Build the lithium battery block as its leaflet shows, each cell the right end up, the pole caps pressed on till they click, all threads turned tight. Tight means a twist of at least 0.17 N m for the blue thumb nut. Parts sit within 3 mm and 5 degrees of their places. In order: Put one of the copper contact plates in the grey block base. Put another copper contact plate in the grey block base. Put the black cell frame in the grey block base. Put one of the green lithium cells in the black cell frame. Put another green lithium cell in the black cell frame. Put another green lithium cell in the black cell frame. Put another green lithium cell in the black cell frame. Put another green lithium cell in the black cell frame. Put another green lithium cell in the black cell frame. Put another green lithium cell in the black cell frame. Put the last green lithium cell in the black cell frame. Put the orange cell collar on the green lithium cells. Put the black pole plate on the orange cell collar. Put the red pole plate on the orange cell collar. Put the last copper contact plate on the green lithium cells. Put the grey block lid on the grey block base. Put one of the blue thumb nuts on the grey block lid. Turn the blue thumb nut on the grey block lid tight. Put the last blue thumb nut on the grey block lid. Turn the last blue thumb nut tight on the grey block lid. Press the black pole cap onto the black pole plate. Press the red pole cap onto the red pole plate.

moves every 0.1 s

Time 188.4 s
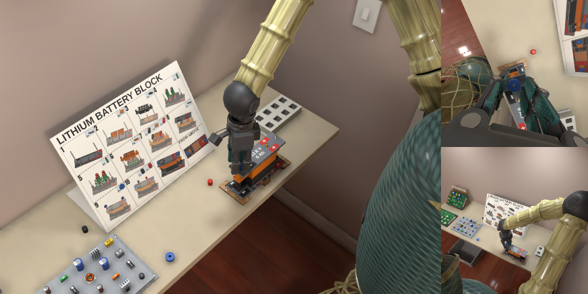C548 R511744461500600500478500597031e575602517

R500502499500500500500e498501500
R500501499500523500500e498490485
R500501499500542500500
R500501499501552500500e494475462
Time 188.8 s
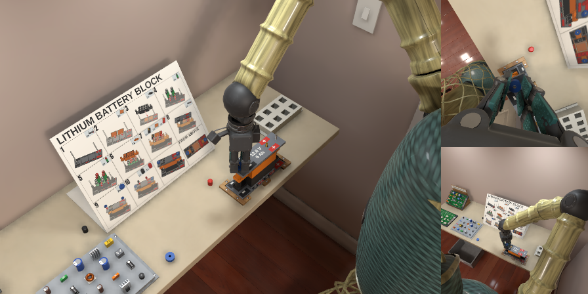C548 R511744461500600500495500600022e574598512

R500501499501556500500
R500501500501556500500e492476454
R500501500501556500500
R501500500501556500500
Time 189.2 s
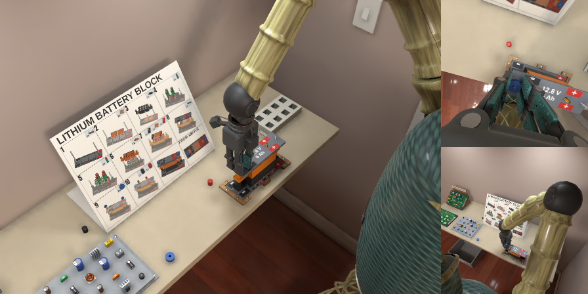C548 R511745461500600500576500565022e572589493

R501500500501555500500e491483452
R500500500501555499500
R500500500501555499500
R500500500501555500500e492491455
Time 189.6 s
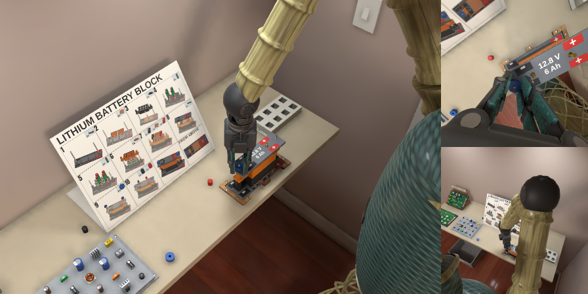C548 R511745461500600500599500488022e568582474

R500500500501555500500
R500500500501555500500
R501500500501554500500e493497459
R501500500501555500500
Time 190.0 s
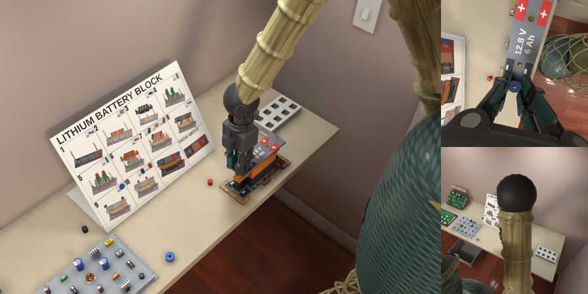C548 R511745461500600500567500426022e566580457

R500500500501553500500
R500500500501543500500
R500500500501530500500e494502468
R500500500501516500500
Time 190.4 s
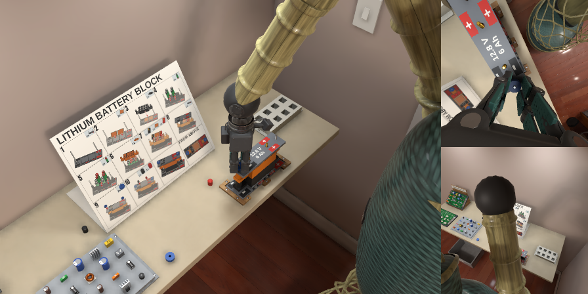C548 R511745460500600499499499400022e564581443

hold
hold
R500500500501499499512
R500499500501494499500
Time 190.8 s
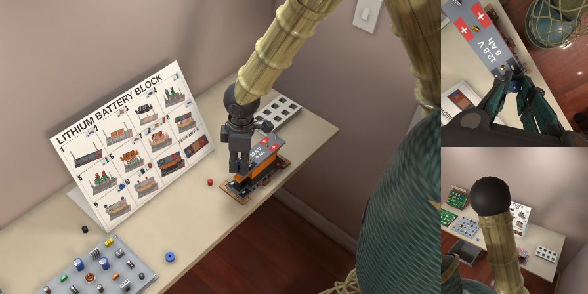C548 R511745460500600500494500400022e563581441

R500497500501477500500
R500494500500458500500
R501493500500448500500e512495535
R500495500500446500500e511497539
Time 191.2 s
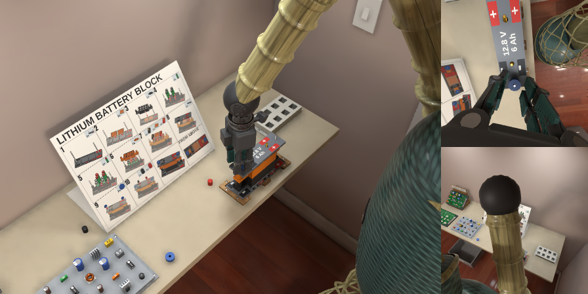C548 R511743460500600500536500407034e567579450

R500498500500446500500
R500499500499446499500
R500500500499446499500e507505542
R500500500500446500500e507507542
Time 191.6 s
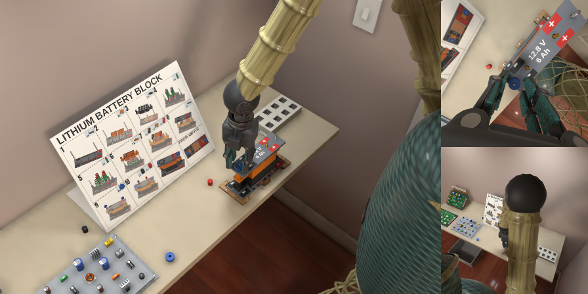C548 R511742461500600500596500472034e570580467

R500500500500446500500
R500500499500446499500
R500501499500446500500e507514546
R500500500499447500500
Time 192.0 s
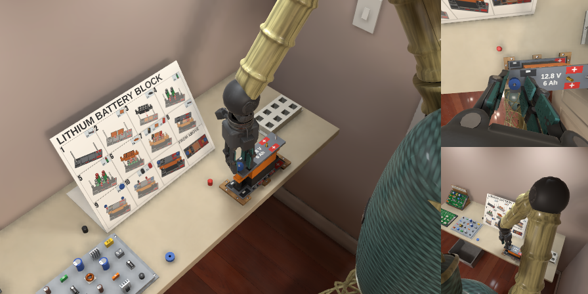C548 R511742460500600501586500551034e572584486

R501500501499446499500
R500500500500446500500e506522545
R499502499500446500500
R500504499500448500500e502526540
